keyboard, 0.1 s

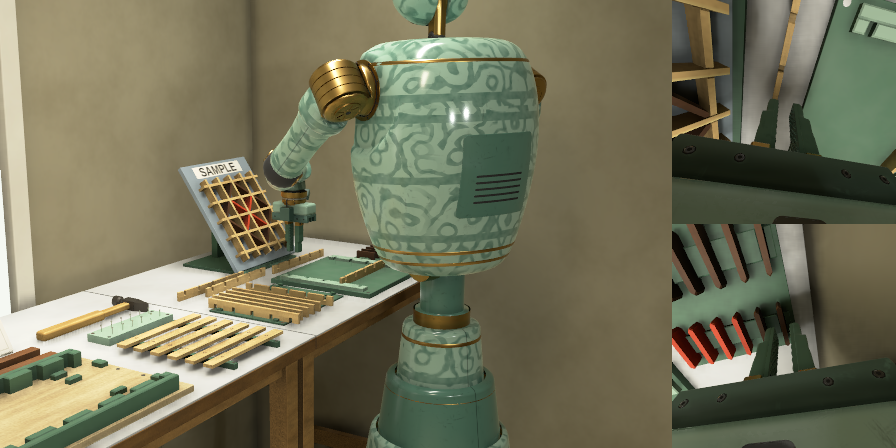R 229 523 2417, 5 100 8, 49 -9 86, 16. L -110 516 2264, 0 100 -2, 85 -1 -53, 15. Base. Camera 569, 0 20 98, 100 0 0

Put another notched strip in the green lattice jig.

L> a2 f3 w2
